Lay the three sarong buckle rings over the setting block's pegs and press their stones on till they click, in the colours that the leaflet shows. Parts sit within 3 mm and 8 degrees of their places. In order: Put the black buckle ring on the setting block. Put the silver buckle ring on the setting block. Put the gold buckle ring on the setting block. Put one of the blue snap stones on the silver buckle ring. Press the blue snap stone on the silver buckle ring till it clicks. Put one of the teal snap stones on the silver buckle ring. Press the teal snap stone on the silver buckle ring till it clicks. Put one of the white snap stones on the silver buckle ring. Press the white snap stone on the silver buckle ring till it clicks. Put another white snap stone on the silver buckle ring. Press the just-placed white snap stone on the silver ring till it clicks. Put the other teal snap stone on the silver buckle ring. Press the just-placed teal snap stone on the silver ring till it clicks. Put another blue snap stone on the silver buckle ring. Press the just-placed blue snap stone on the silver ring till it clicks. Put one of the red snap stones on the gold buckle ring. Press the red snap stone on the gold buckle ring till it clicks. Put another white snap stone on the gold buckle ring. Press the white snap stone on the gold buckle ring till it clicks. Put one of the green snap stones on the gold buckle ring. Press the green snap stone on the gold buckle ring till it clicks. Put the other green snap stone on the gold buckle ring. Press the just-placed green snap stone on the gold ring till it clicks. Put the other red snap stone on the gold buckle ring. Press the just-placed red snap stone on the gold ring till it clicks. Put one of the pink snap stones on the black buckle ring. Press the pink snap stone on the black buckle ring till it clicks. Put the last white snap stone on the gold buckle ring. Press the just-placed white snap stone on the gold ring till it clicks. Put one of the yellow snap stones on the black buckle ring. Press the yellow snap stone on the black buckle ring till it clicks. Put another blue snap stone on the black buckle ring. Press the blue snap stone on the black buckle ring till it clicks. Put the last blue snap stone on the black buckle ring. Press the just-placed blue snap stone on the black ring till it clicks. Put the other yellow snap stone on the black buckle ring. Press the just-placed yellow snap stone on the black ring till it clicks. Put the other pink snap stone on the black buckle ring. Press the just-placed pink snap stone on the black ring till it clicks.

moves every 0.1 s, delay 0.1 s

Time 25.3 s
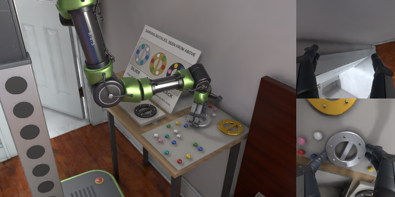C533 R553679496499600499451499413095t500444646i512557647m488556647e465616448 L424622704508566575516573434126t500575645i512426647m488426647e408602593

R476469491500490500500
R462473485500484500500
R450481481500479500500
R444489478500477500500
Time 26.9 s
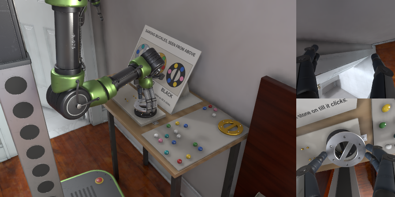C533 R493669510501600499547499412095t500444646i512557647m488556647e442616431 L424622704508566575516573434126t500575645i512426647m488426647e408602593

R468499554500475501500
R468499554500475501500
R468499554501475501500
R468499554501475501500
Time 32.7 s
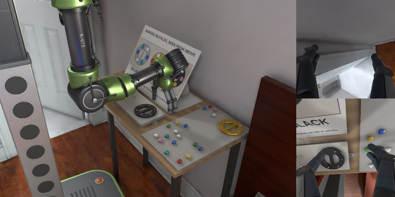C533 R519669499499600501551501414107t500438646i512561647m488561647e453617443 L424622704509566575516573434126t500575645i512426647m488426647e408602593

R563500460499521500500
R567500467499521500500
R571500475499521499500
R573500483500521499500
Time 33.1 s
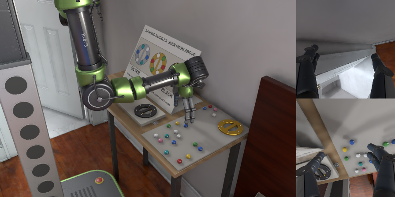C533 R539669487499600500529501404107t500438646i512561647m488561647e464617446 L424622704509566575516573434126t500575645i512426647m488426647e408602593

R574499489500521499500
R573499493500521499500
R570500495499517499500
R564503496499513499500
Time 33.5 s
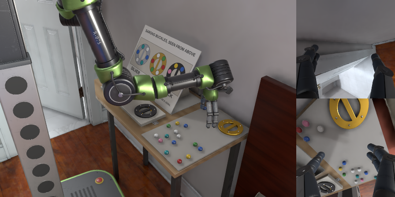C533 R563669484499600500506500400107t500438646i512561647m488561647e482612449 L424622704508566575516573434126t500575645i512426647m488426647e408602593

R554507496
R542510497
R526512498
R512511498
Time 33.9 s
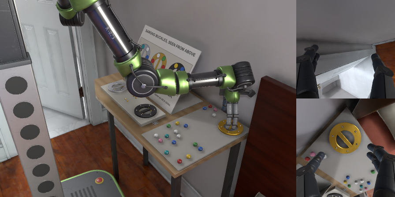C533 R581672483499600499497499400107t500438646i512561647m488561647e497606450 L424622704508566575516573434126t500575645i512426647m488426647e408602593

R503509499
R500506499
hold
hold
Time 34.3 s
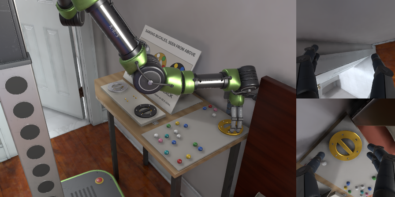C533 R583675483500600499497499400107t500438646i512561647m488561647e498605450 L424622704508566575516573434126t500575645i512426647m488426647e408602593

hold
hold
R499505499
R499510499
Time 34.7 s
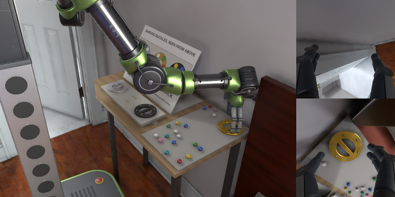C533 R583676483500600500497499400107t500438646i512561647m488561647e498605450 L424622704508566575516573434126t500575645i512426647m488426647e408602593

R499515499
R500515499
R500514499
R500510499t500504500i500496500m500496500
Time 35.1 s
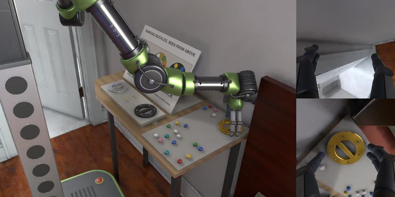C533 R583681483500600499497499400107t500438646i512561647m488561647e499605451 L424622704508566575516573434126t500575645i512426647m488426647e408602593

R500507499t500505500i500495500m500495500
hold
R499503499t500505500i500495500m500495500
R499503499500500500500i500494500m500494500
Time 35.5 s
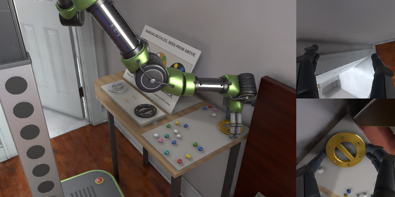C533 R583682483500600499497499400101t500441645i512559646m488559646e500604451 L424622704509566575516573434126t500575645i512426647m488426647e408602593

Rt500506500
Rt500506500i500494500m500494500
Ri500493501m500493501
Rt500507501i500498501
Rt500502501m500493501
Rt500503501i500498501m500498501
Rt500506501i500494501m500495501
R499502499t500509501i500493501m500494501
R499501499
hold
R499497498t500508501
R498490498
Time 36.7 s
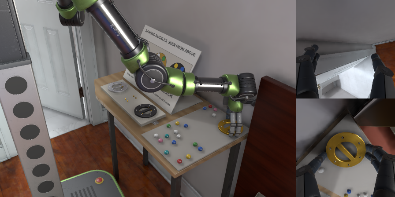C533 R583682483500600499497499400095t500444645i512556646m488556646e500604451 L424622704508566575516573434126t500575645i512426647m488426647e408602593

R495481498
R489472499
R476470501
R459473502
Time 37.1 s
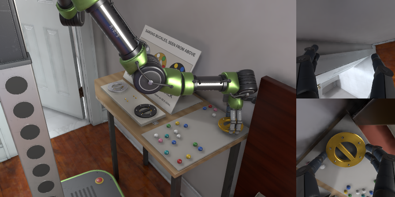C533 R581676483500600499497499400095t500444645i512556647m488556646e495607450 L424622704508566575516573434126t500575645i512426647m488426647e408602593

R444480503
R434488503
R429494503
R428497503
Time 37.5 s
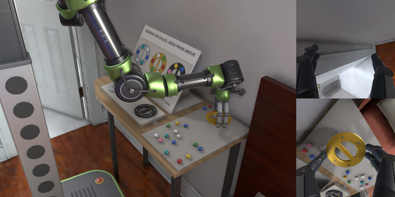C533 R564670484501600499497499400095t500444645i512556647m488556646e475614448 L424622704508566575516573434126t500575645i512426647m488426647e408602593

R428499504
R428500505
R428500509
R429500514
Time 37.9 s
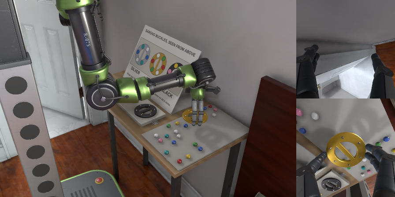C533 R537669486500600499497499400095t500444645i512556647m488556646e454617443 L424622704508566575516573434126t500575645i512426647m488426647e408602593

R432500521
R435500528
R440500536
R445499543
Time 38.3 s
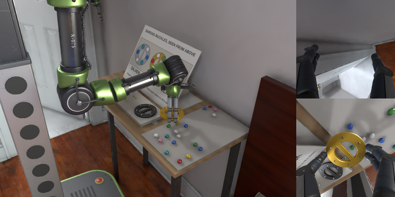C533 R518669493500600499497499400095t500444645i512556647m488556646e439616435 L424622704508566575516573434126t500575645i512426647m488426647e408602593

R449499549
R452499553502500500500
R454500555
R455500556
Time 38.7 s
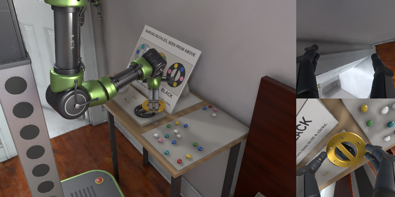C533 R501669509501600499497499400095t500444645i512556647m488556646e441616429 L424622704508566575516573434126t500575645i512426647m488426647e408602593

R457500554
R460501550
R466502544
R472505535501500501500
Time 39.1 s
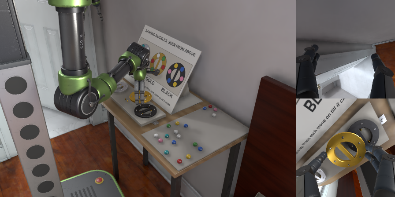C533 R487670526501600499497499400095t500444645i512556647m488556646e448617432 L424622704508566575516573434126t500575645i512426647m488426647e408602593

R480506525
R488508514
R494507505
R498506501
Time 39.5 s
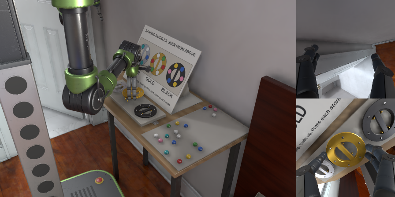C533 R481672535500600500497500400095t500444645i512556647m488556646e451617436 L424622704508566575516573434126t500575645i512426647m488426647e408602593

hold
R500502499
hold
R500500499
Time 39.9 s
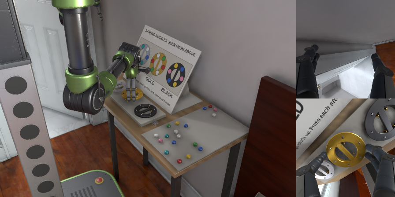C533 R481673535500600500497500400095t500444645i512556647m488556646e451617436 L424622704508566575516573434126t500575645i512426647m488426647e408602593

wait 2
R497503499
R495506498
R493508498
R493508498
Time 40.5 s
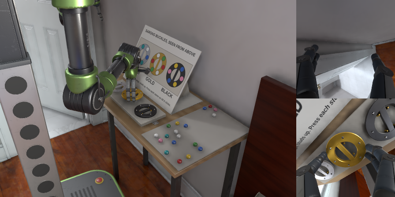C533 R480675535500600500497500400095t500444645i512556647m488556646e451617436 L424622704508566575516573434126t500575645i512426647m488426647e408602593

R494508498
R497508499
R498508499
R499507499
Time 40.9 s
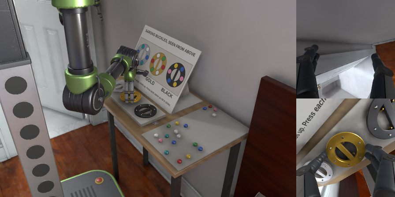C533 R478677535500600500497500400095t500444645i512556647m488556646e451617435 L424622704508566575516573434126t500575645i512426647m488426647e408602593

R499506499
R500504499
hold
hold
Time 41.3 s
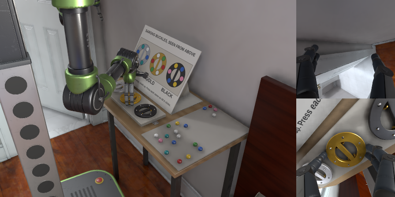C533 R478679535500600500497500400095t500444645i512556646m488556646e451617435 L424622704508566575516573434126t500575645i512426647m488426647e408602593

hold
Rt500503500i500497500m500497500
R500500498t500499500i500499500m500499500
Rt500498500i500502500m500502500
R500498498t500497500i500503500m500503500
R499492499t500497500i500505500m500505500
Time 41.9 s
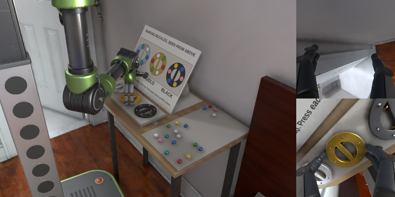C533 R478679535500600500497500400098t500442645i512558646m488557646e451617435 L424622704508566575516573434126t500575645i512426647m488426647e408602593

R500486498t500505500i500495500m500495500
R503479494t500513500i500487500m500487500
R507477486500499500500
R515479473500497500500t500512495i500487497m500487496
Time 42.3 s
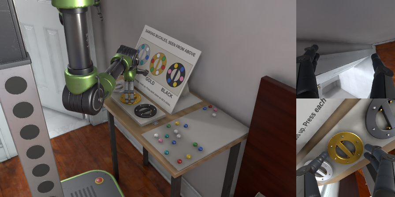C533 R479674534500600500497500400081t500451645i512549646m488549646e450617434 L424622704508566575516573434126t500575645i512426647m488426647e408602593

R522483460500495500500t500512489i500487491m500487490
R528489451500494500500t500513485i500486485m500486485
R531494447500494500500t500512488i500488487m500488488
R532497445500494500500t500511493i500490492m500490493
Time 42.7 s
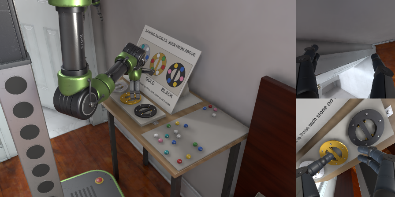C533 R489669517500600501504501400045t500468630i512531632m488530632e444616427 L424622704509566575516573434126t500575645i512426647m488426647e408602593

R532499445500493499500t500511498i500490498m500490498
R531500445500493499500m500494500
R531500445499493499500i500495500m500495500
R531500444499494500500
